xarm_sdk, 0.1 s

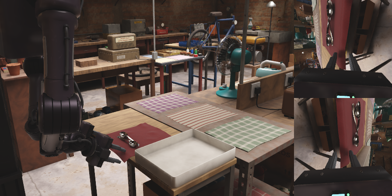R 287 -72 -1, 84 -1 -54, 54 0 84, 36. L 290 84 -2, 85 -1 -53, -53 0 -85, 36. Base. Camera -176 -902 526, 56 77 -30, 80 -59 -3
right.set_servo_cartesian([286.7, -72.4, -0.9, 122.5, 0.1, 89.6])
right.set_gripper_position(280)
left.set_servo_cartesian([289.5, 83.9, -1.9, -122.2, -0.2, -90.6])
left.set_gripper_position(274)
base.move(0.0, 0.0, 0.0)

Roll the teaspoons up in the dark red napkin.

right.set_servo_cartesian([288.4, -72.7, 0.3, 120.3, 0.1, 89.6])
right.set_gripper_position(219)
left.set_servo_cartesian([290.7, 84.5, -0.6, -120.0, -0.3, -90.6])
left.set_gripper_position(220)
base.move(0.0, 0.2, 0.0)
